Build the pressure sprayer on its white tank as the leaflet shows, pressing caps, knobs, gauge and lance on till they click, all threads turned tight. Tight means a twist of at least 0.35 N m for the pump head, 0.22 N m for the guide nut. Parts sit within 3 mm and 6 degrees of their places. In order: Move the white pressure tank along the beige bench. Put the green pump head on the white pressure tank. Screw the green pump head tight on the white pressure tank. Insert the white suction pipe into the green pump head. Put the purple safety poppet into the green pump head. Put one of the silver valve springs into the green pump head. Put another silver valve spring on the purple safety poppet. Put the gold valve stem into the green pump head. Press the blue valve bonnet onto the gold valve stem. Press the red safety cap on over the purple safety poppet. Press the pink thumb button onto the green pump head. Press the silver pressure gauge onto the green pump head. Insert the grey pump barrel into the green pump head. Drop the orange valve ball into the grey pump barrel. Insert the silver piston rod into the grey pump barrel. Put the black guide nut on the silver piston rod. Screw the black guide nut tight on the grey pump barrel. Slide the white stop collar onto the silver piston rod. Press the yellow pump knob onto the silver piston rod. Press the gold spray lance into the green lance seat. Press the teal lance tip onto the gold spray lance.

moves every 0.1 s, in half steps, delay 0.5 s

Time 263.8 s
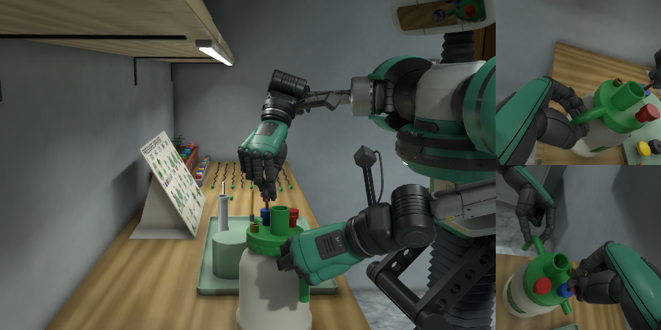C512 R511554450500600500452500412000t515560615i523546623m504532613r490541557l478541552e527517558 L523575420492559580596483523011t515465624i523439625m505439625r490457556l478458550e624511359

R492484503
R494482504
R497484501
R498486499m499493494
R500490500
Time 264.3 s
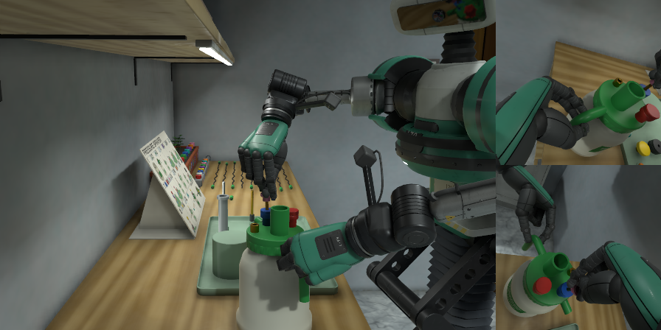C512 R511554450500600500452500412000t515561615i523546623m504532613r490543556l478542551e527516557 L523575420491559580596483523011t515465624i523439625m505439625r490457556l478458550e624511359

hold
hold
R500500500
Rt508528475i492478486m499494496r499501499l500501499
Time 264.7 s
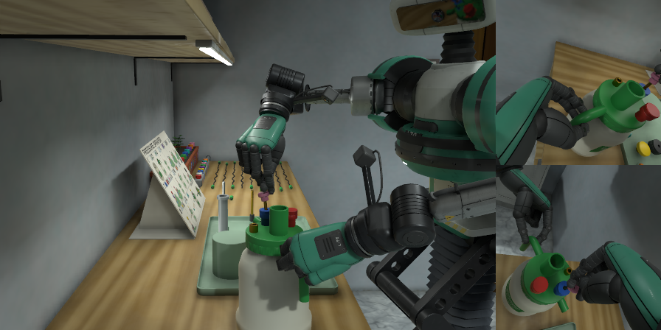C512 R510550451500600500452500412000t515561615i523545623m504533614r490543556l478542551e527515557 L523575420492559580596483523011t515465624i523439625m505439625r490457556l478458550e624511359

Rt506523482i494481488m499497498r499501498l500501498
R503500499501500498500t504518488i496485490m498500499
R503500497t502512493i497489492m498503500r500501498l500501498
R503504499t500505499i499492495m500505502r500501498
R500510500t499497503i502496496m500510505r500501498l500501498
R500516500t496489507i502500498m499513506l500501499
R500516500t495480509i501504500m498514506
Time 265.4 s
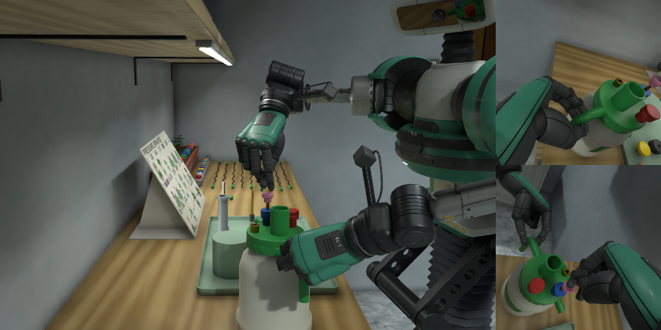C512 R510550451500600500452500412000t515561615i523545623m504533615r489544555l478543550e527515557 L523575420492559580596483523011t515465624i523439625m505439625r490457556l478458550e624511359

R502516501t497481508i502505502r500500502l501498502
R501520503t500494502i500501501m500501501r500499505l502497504
R501526503t503516488i496490497m499489495r500498505l502497505
R498530504t508532468i494482492m498481488r500499503l501499503
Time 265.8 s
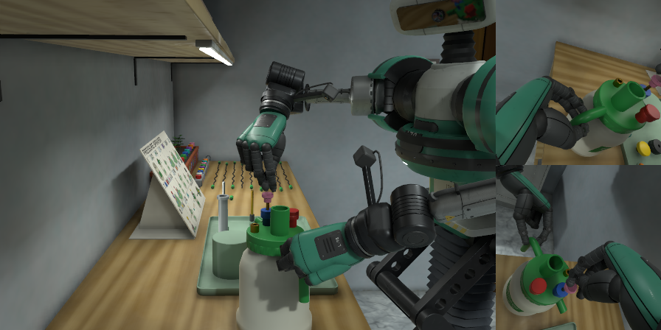C512 R511551451501600500452501412000t517562617i525546621m505538616r490544553l477544548e527516557 L523575420492559580596483523011t515465624i523439625m505439625r490457556l478458550e624511359

R498528504t509534465i496480489m497481487r500501500l500500501
Ri497482489m497485490r500501498l500501499
Rt510536467i496484491
hold
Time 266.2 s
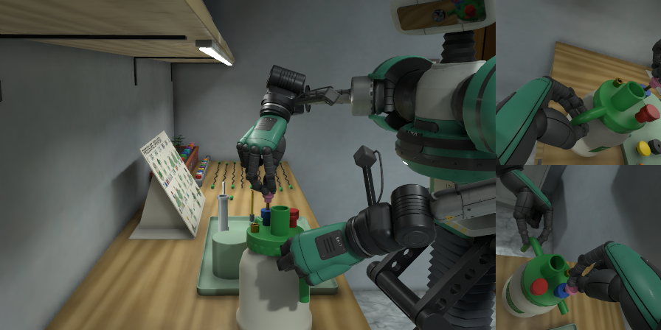C512 R511552450500600499452499412000t515557620i524545619m503547620r490543555l478542550e527516557 L523575420491559580596483523011t515465624i523439625m505439625r490457556l478458550e624511359

Ri496486492l500500499
Rt510537466i496486492m498486491
hold
R496516505
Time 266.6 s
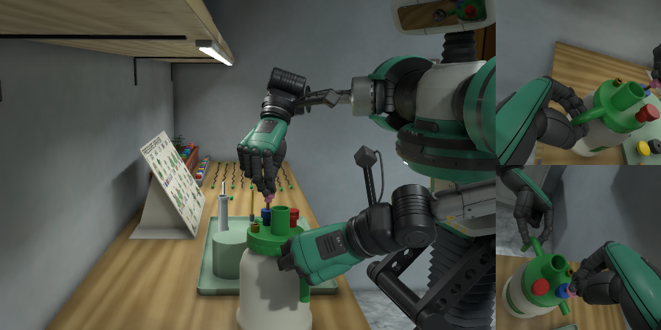C512 R511553450500600499452499412000t514556618i520539617m505539616r490543557l478541552e527517557 L523575420491559580596483523011t515465624i523439625m505439625r490457556l478458550e624511359

R495504507
R495496507
R497494503i495483490e500488500 Lt503470487
R497492501i494482488
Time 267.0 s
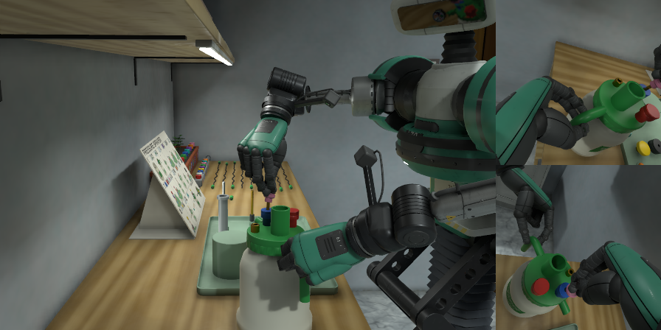C512 R511553450500600500452500412000t514556618i520538618m505538617r490543556l478542551e527517557 L523575420491559580596483523011t515465624i523439625m505439625r490457556l478458550e624511359

R498488499t510535469i494482488m498488491
R500488500t508530475i495485490m499491493r500501499l500501500
Rt508531474i495485490m499490493
Rt509535469i494482488m498488491
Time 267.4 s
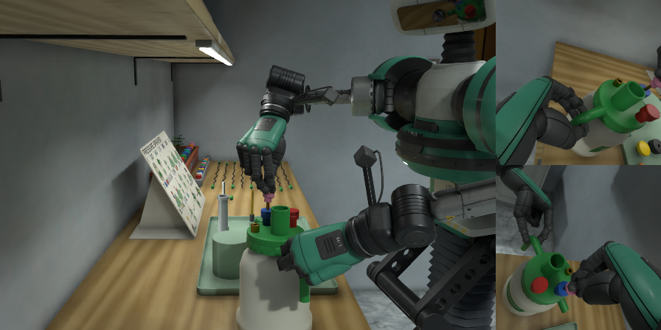C512 R511552451501600500452501412000t514556618i521541621m505538617r490543556l478542551e527516558 L523575420492559580596483523011t515465624i523439625m505439625r490457556l478458550e624511359

Rt510537466i494481487m498486490
hold
hold
R501500498t508532473i495484489m498490491r499501498l500500499
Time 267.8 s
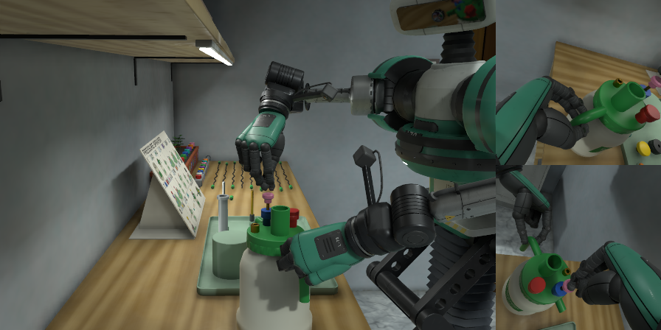C512 R510550451501600500452501412000t514555618i521541621m505538617r490543556l478542551e527514558 L523575420492559580596483523011t514466624i523440625m505440625r490457556l478458550e624511359

R503500497t506527480i497488491m498493494l500501498
R503504497t505521486i498491493m498497496r500501498
R503510499t504515492i499495496m499500499r500501498l500501498
R500514500t503507497i502498498m499504501r500501498
R500514500499500502500t502501501i504501501m499508504l500501499
R500512500t500492504i505505503m499511505
R500516500t500495503i502503503m499506504r500501501l501499502
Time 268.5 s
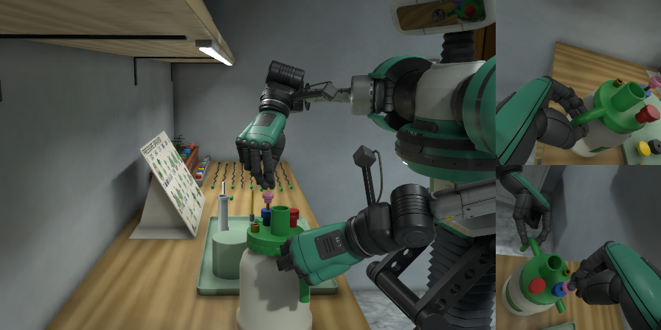C512 R511550451501600500452501412000t514555618i521542620m505539617r490544554l477543549e527514557 L523575420492559580596483523011t514466624i523440625m505440625r490457556l478458550e624511359

R499522502t503516489i497493498m499494497r500499503l501497504
R499528502t508532470i495485492m498484489r500499503 L498500499
R499532502t509535466i495481488m497484489l501499502
R498534504i496482488m498487492l501500500
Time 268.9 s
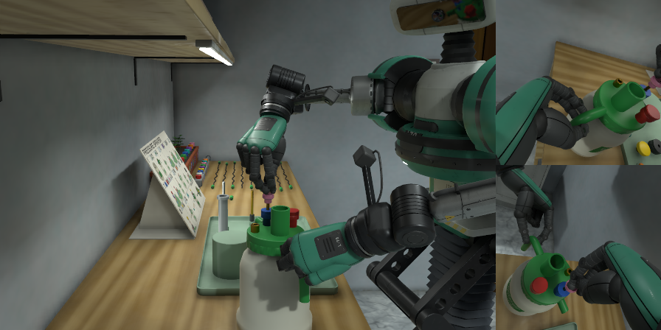C512 R511552451500600500452500412000t515557619i523542620m504543618r490544553l477544548e527515557 L523575420492559580596483523011t514466624i523440625m505440625r490457556l478458550e624511359

R498532506i496485490
Ri497487492m498487491
R497530503
Rm498487491
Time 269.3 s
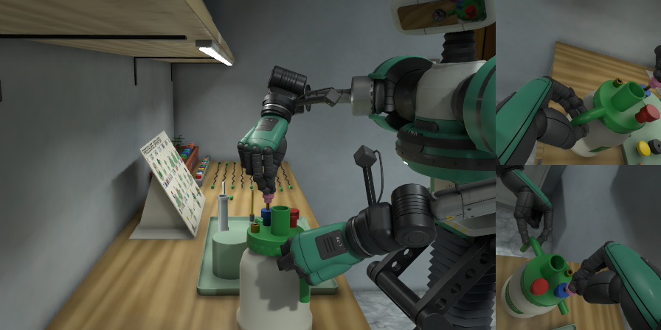C512 R511552450499600499452499412000t514555618i520539619m505539616r490543556l478541551e527516558 L523575420492559580596483523011t514466624i523440625m505440625r490457556l478458550e624512359

Rt511536467i496487493m498486492
hold
Rm498486491
R495522507503500497500m498487490
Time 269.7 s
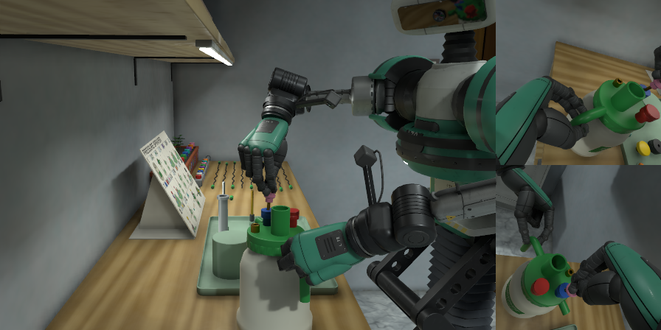C512 R511553450499600499452499412000t514556618i520537617m505539616r490543556l478542551e527516558 L523575420491559580596483523011t514466624i523440625m505440625r490457556l478458550e624512359

R494506508
R494496508503502497500
R494494504i495485490
R497492501i494483488 Lt504469486i498516494
R500488500t510535469i494483488m499488491
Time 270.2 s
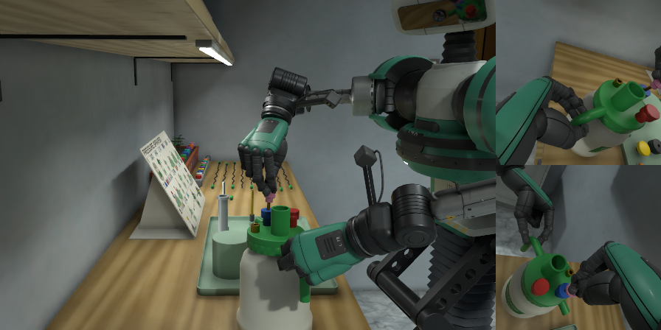C512 R511553450499600499452499412000t514555618i519536617m505538617r490543556l478542551e527516557 L523575420491559580596483523011t514466624i523440625m505440625r490457556l478458550e624512359

R500488500
Rt510536467i494482488m498487490
R500498500
hold
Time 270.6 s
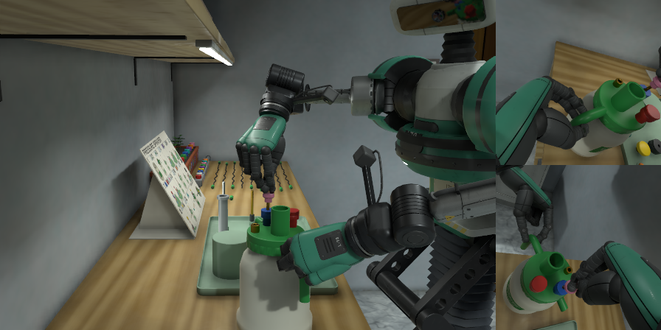C512 R510551451501600501452502413000t514556618i521540621m505538617r490543556l478542551e527515557 L523575420492559580596483523011t514466624i523440625m505440625r490457556l478458550e624511359

Ri494481487
Rt509535469i494482487m498488490 Lt503476491i499512496m500511495
R500492500t506523482i498491492m499498496r500499502l500499501 Lt501492498i500504499m500504499
R500484500t501494502i502511500m500517504r500497504l501499503 Lt500501500i500499500m500499500
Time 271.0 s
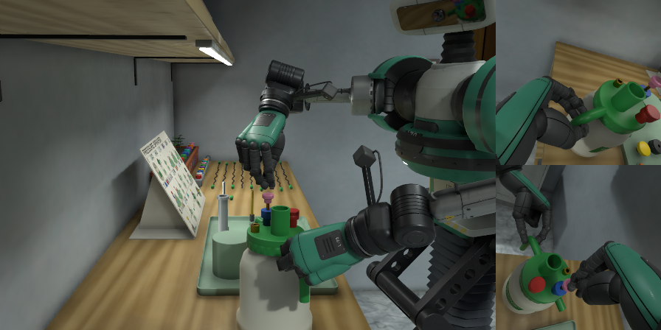C512 R510550451501600501452502413000t514556618i521541621m505538617r490543556l478542551e527515557 L523575420492559580596483523011t514466624i523440625m505440625r490457556l478458550e624511359

R500478500t499471508i504526503m500530507r500498508l501498507 Lt500501500i499499500
R498476504t499468508i505526504m500530508r500499507l500499504 Lt500501500i499498500m500498500
R496474520500496500500t498467509i505524506m499527509 Lt500501500i500498500m500498500
R492478540500494500500t497466510i505522507m498523509r500500502l500500502 Lt500502500i500497500m500497500
R486496570500488500500t496465509i506521507l501499503e519502564 Li500499500m500498500
R483518595500486500500i506521507m498521509r500500501e531512588 Lt500502500r500501502l500501501
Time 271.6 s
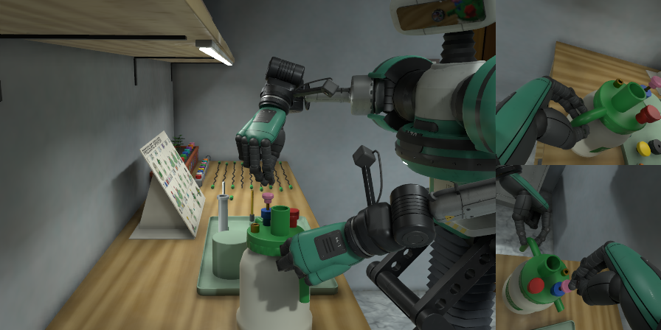C512 R510547451501600501452501413000t514557617i522545618m505544615r490540561l479540555e527514557 L523575420492559580596483523015t514469625i523438625m505438625r490457556l478458550e624511359

R481534609500484500500i504514504m498516506l500500501e542522597 Lt501501500i501500500r500503503l501503503
R483542610500482500500t500492501i500503501m501504502e550528594 Lm501500500r500502506l500502504
R487544607500482500500t501498500i498501500m501500501e555522587 Lr500501504l500500505
R492548605501482498500t502500500i498500500m502499501e558518580 Ll501501505
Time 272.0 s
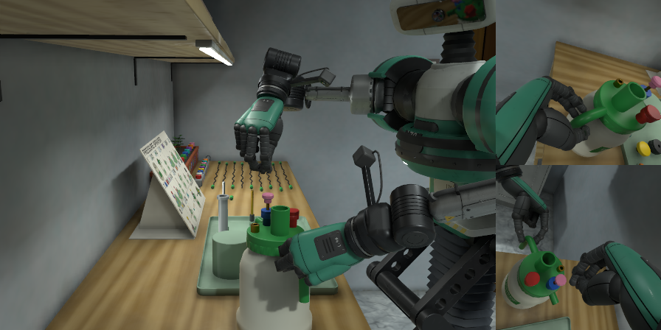C512 R509543456500600501454501411000t515557616i523551619m504551615r490540565l478539558e527513560 L523575420492559580596483523019t514470625i523436625m505436625r490457556l478458550e624511359

R497550602501482498500i498500501 Lr500500502l501501504
R499548603500482500500i499499501m501499501 Lr500500502
R505552604500482500500t501501500i499499500m501499500 Lr500500502l500500502
R510552603500484500500t501501500i499499500m501499500 Lr500500502
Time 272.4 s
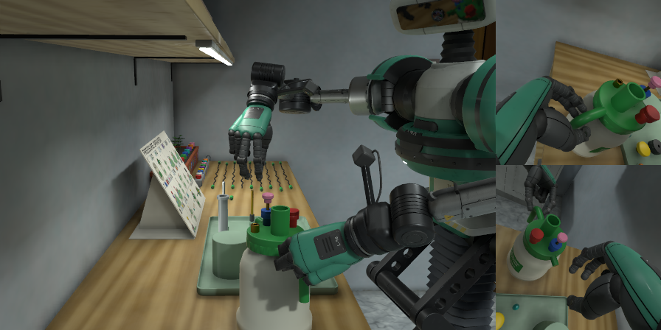C512 R505551480500600501466501406032t512524625i527569625m503571624r490540566l479539559e538517583 L523575420492559580596483523021t515471625i524436625m506435625r490460561l478460555e624511359

R517552600501484498500m501499500 Lr500500502
R524550600501482498500t501500500i499500500
R528550600500482500500t501500500m501499500 Lr500500501
R531550599500482500500
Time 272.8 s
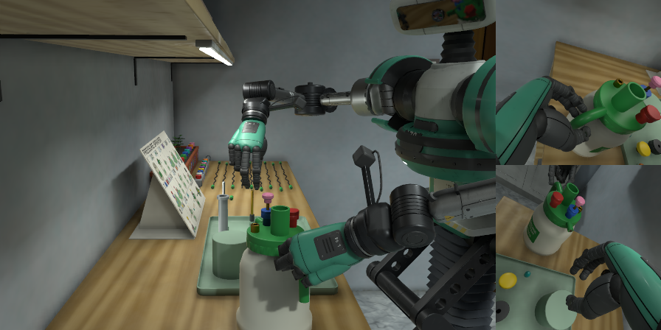C512 R505561501500600500478500402030t513524624i525569626m505570625r490540566l479539559e552520597 L523575420492559580596483523021t515471625i524436625m506435625r490460564l479461559e624511359

R536548597500482500500
R539546596501482498500
R543546595501482498500
R543546595500482500500
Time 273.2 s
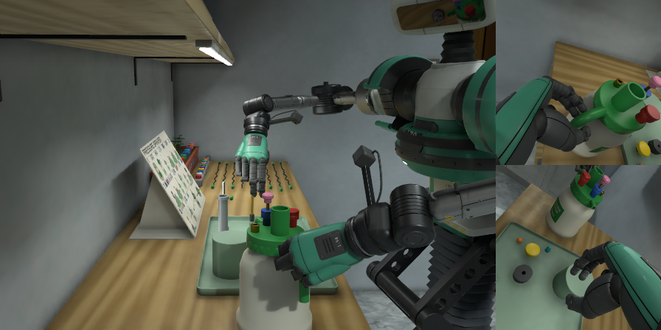C512 R508571519500600500488500401029t514525624i524569625m506569625r490540566l479539559e563519605 L523575420492559580596483523021t515471625i524436625m506435625r490460565l479461560e624511359

R545544596500482500500
R548544595500482500500
R548546593500482500500e541482506
R544548587500484500500e529494503
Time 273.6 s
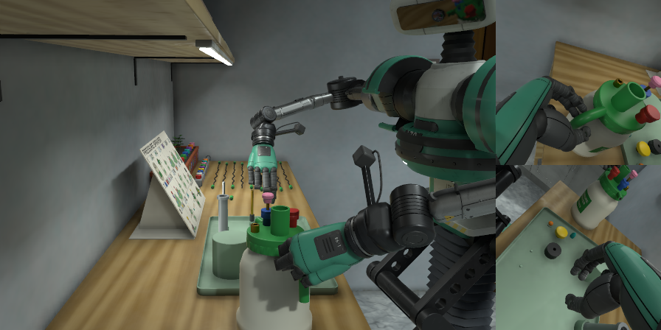C512 R515580539500600500500500400029t514525624i524569625m507569625r490540566l479539559e577515611 L523575420492559580596483523021t515471625i524436625m506435625r490460566l479461560e624511359

R532544565500488500500e513500501
R521538539501490498500
R510524517
hold
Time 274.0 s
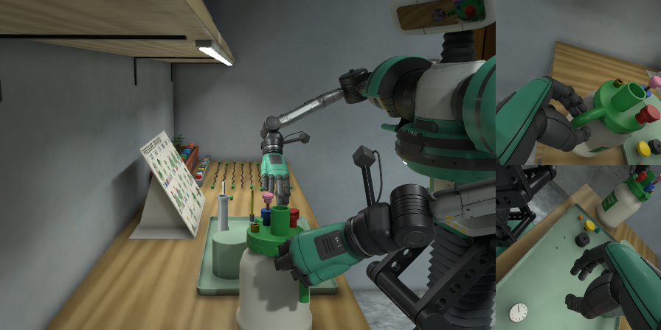C512 R525590559500600500512500401029t514525624i524569625m507569625r490540566l479539559e587509614 L523575420492559580596483523021t515471625i524436625m506435625r490460566l479461560e624511359

hold
hold
hold
hold
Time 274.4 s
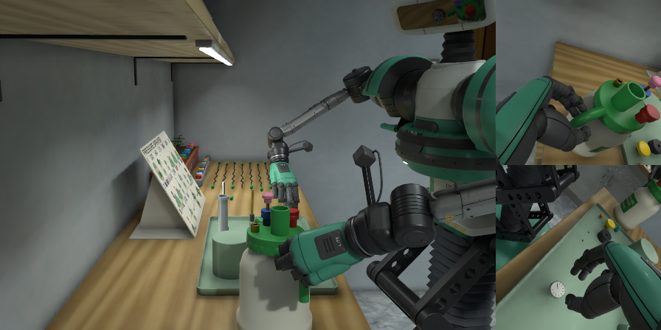C512 R531599571500600500521500402029t514525624i524569625m507568625r490540566l479539559e591508614 L523575420492559580596483523021t515471625i524436625m506435625r490460566l479461560e624511359

R499500497
hold
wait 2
R501508503t501496500i500504500m500504500
R505518504
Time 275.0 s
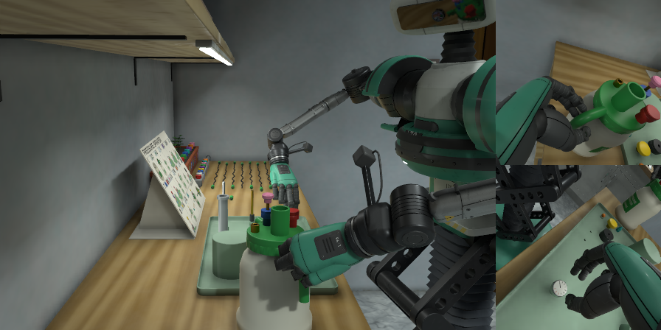C512 R531599571500600500521500402029t514525624i524569625m507568625r490540566l479539559e591508614 L523575420492559580596483523021t515471625i524436625m506435625r490460566l479461560e624511359

R508526506
R509530504499500502500t500499500
R507532503
R506532502
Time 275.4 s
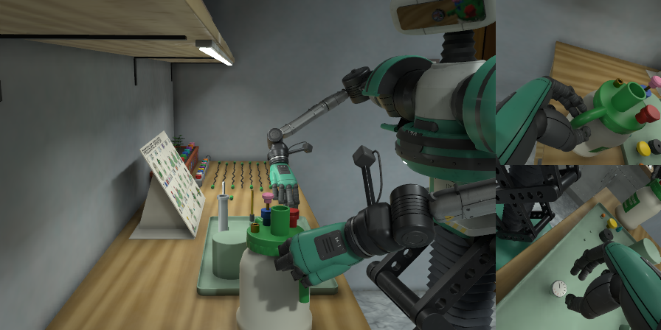C512 R531599570500600500521500402029t514525624i524569625m507569625r490540566l479539559e591508614 L523575420492559580596483523021t515471625i524436625m506435625r490460566l479461560e624511359

R503526503
R500518500
R498508499
R500502500
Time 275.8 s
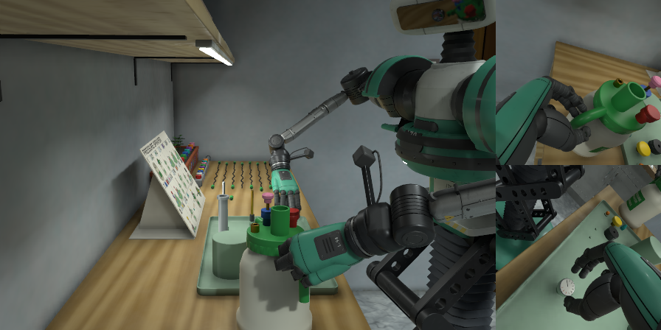C512 R532606571500600500521500402036t515521624i524572625m507572625r490540566l479539559e589509614 L523575420492559580596483523021t515471625i524436625m506435625r490460566l479461560e624511359

hold
hold
R500500500
Rt500506500i500494500m500495500
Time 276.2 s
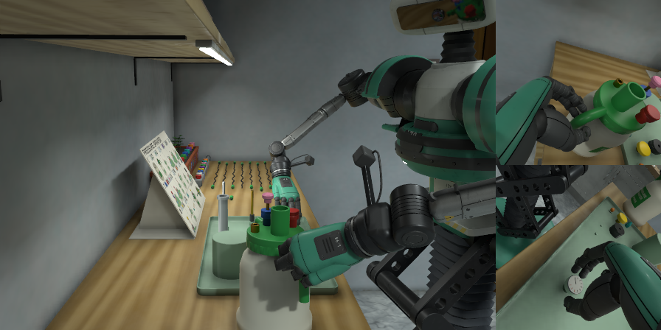C512 R532610571500600500521500402036t515521625i524573625m507572625r490540566l479539559e588511614 L523575420492559580596483523021t515471625i524436625m506435625r490460566l479461560e624511359

Rt500512500i500489500m500489500
Rt500509500i500491500m500491500
Rt500505499i499498499m500499499r500500499
Rt501510497i499497498m499499498r500500497l500501498
Rt502515495i498495498m499496497l501500497
R500496500r500500497l501501497
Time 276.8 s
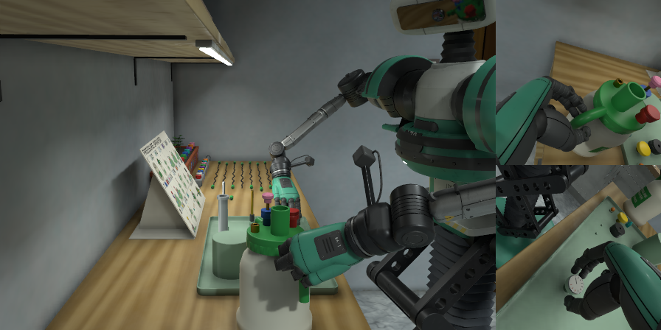C512 R532610572499600500521500402026t515526625i524567626m507567625r490540566l479539559e588511614 L523575420492559580596483523021t515471625i524436625m506435625r490460566l479461560e624511359

R501488498t501513496i499492498m500493498r500500497l501501498
R499474491r500500497l500500498
R498460480r500500497l500500498
R494456452m500495498r500500497l500500498
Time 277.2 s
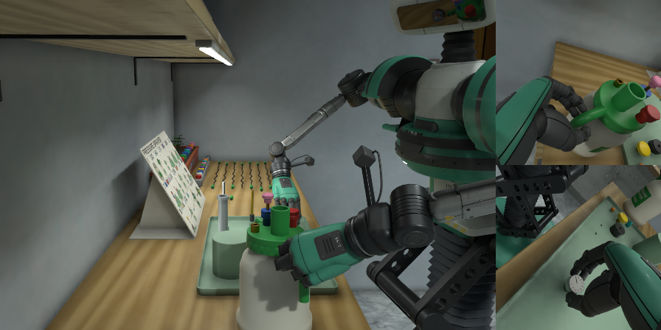C512 R532610572499600500521500402023t515529624i524567625m506566625r490540564l479539558e588511614 L523575420492559580596483523021t515471625i524436625m506435625r490460566l479461560e624511359

R485464420501502498500
R477472398501504498500r500501498l500501498
R471474391
R468474394499504502500
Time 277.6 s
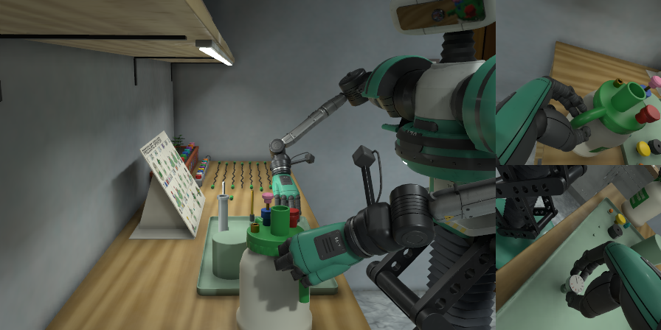C512 R532607571499600500521500402022t515528624i524566625m506566625r490540561l479540555e589510614 L523575420492559580596483523021t515471625i524436625m506435625r490460566l479461560e624511359

R465474395r499501499l500501499
R463472394500504500500
R461468395
R457466398500504500500r500501499
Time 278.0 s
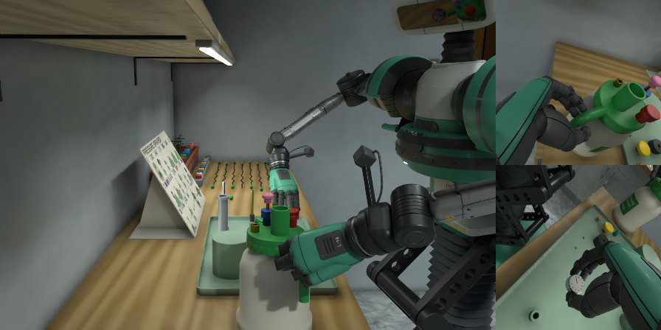C512 R529599554500600500519500402022t515528624i524566625m506566625r490541558l479541552e586511613 L523575420492559580596483523021t515471625i524436625m506435625r490460566l479461560e624511359

R457466400e425526461
R458464401497504501500
R458462401499504502500
R458460401
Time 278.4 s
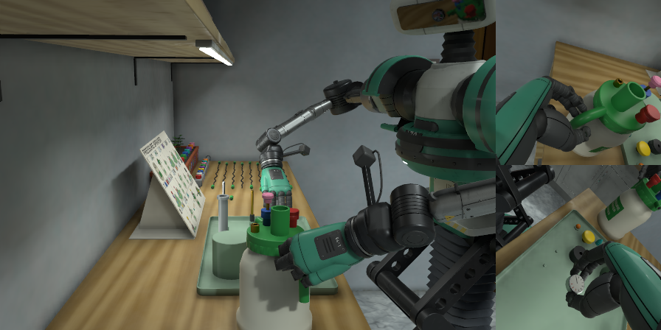C512 R521593530500600500517500401022t515528624i524566625m506566625r490542557l478542551e571520609 L523575420492559580596483523021t515471625i524436625m506435625r490460566l479461560e624511359

R458458401500504500500
R458456401
R460454402e435496426
R465450401499504502500e440488424
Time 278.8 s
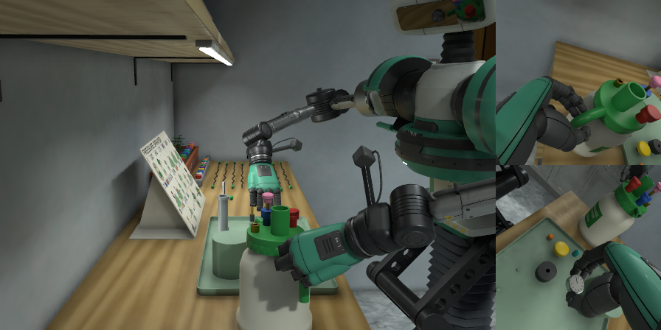C512 R512586510500600500515500401022t515528624i524566625m506566625r490542556l478542551e556525600 L523575420492559580596483523021t515471625i524436625m506435625r490460566l479461560e624511359

R468448403e446484422
R473448402499504502500e451486419
R479446403e457482415
R486446401498504499500e463478416
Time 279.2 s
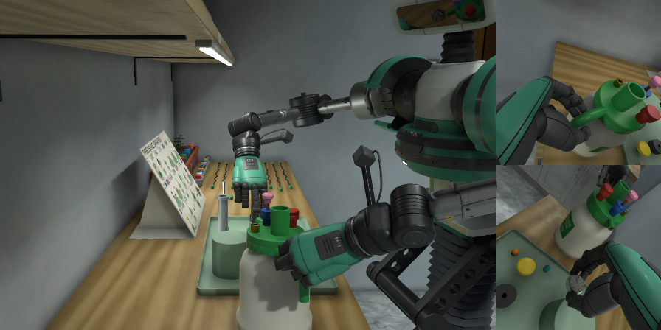C512 R504577490501600500513500401022t515528624i524566625m506566625r490542556l478542551e541527585 L523575420492559580596483523021t515471625i524436625m506435625r490460566l479461560e624511359

R496444399
R511448399499504502500
R524450400499504502500
R530468415t500513496r500501500
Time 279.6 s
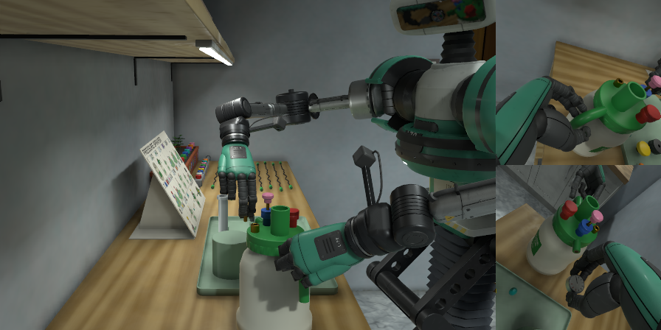C512 R499566470500600501511501401022t515528624i524566625m506566625r490542556l478542551e531523568 L523575420492559580596483523021t515471625i524436625m506435625r490460566l479461560e624511359

R528494442
R517510470
R508514490
R503510499e500496500
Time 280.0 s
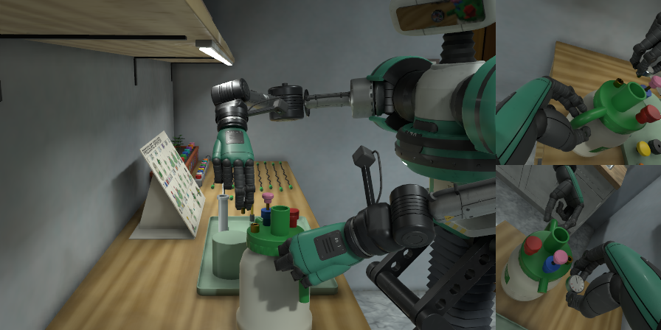C512 R500556449500600500508500400022t515528624i524566625m506566625r490542556l478542551e526518551 L523575420492559580596483523021t515471625i524436625m506435625r490460566l479461560e624511359

R500506500e501496503
R500502500
hold
hold
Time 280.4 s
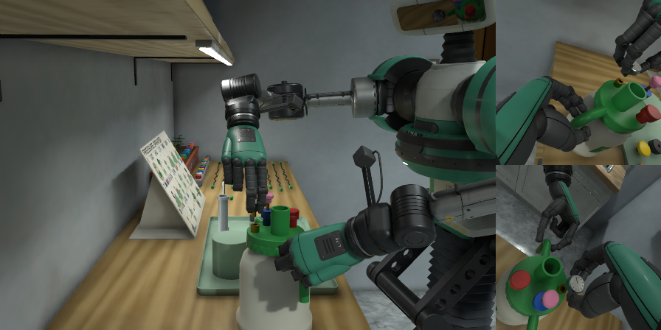C512 R504556441500600500508500400022t514529624i524566625m506566625r490543556l478542551e525518545 L523575420492559580596483523021t515471625i524436625m506435625r490460566l479461560e624511359

hold
hold
hold
R501498503
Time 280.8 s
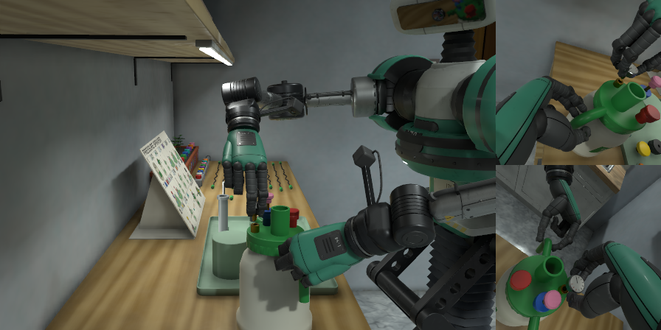C512 R504557441500600500508500400022t514529624i524566625m506566625r490543556l478542551e525518545 L523575420492559580596483523021t515471625i524436625m506435625r490460566l479461560e624511359

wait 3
Lt500494500i500505500m500505500
hold
Lt500494500i500505500m500505500
Lt501494498i499503499m500503499
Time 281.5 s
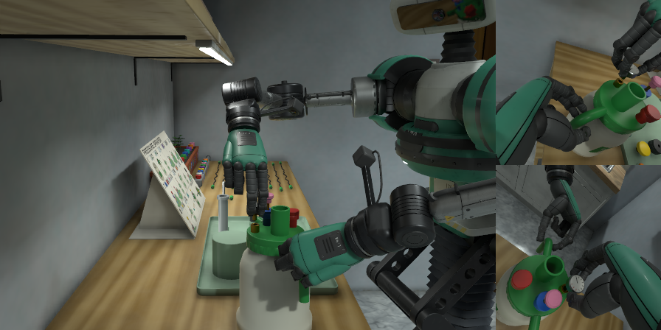C512 R504557441500600500508500400022t514529624i524566625m506566625r490543556l478542551e525518545 L523575420492559580596483523021t515471625i524436625m506435625r490460566l479461560e624511359

Lt502481493i498509497m500508496r500500498l500500498
Rt502513497m500494498 Lt503470487i497515494m499514493r500500497l501500497
Lt504467485i497517493m499515492r500500497
Li497517493m499516492r500500497l501499497
Li498517493r500500497
Lr500500497l500500498
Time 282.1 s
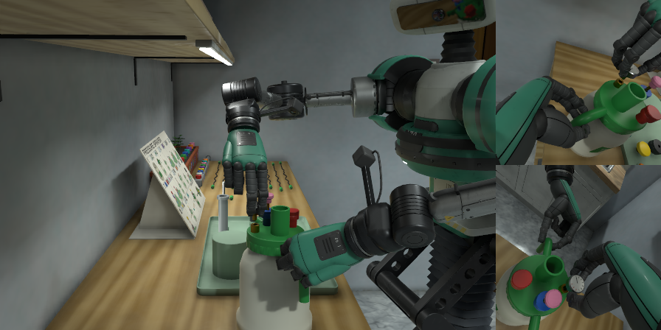C512 R504557441500600500508500400022t514529624i524566625m506566625r490543556l478542551e525518545 L523575420492559580596483523012t515467624i524439626m507439625r490460565l478461559e624511359

Lr500500497l500500498
R500500500t502516495i498490497m500493497
R502504501t503526491i498485495m500488495 Lt504468485r500499498l500499498
R502506501t503529489i498484495m499487495
R501506503m499487495
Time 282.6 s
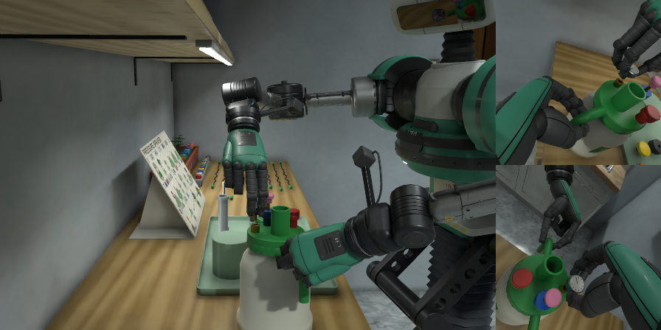C512 R504557441500600500508500400022t515528624i524566625m506566625r490543556l478542551e525518545 L523575420492559580596483523010t515465624i524440625m508440625r490460560l479460555e624511359

R499506502 Lr500499499l500499498
R500508500t504529489
R500510500
Lr499499499
hold
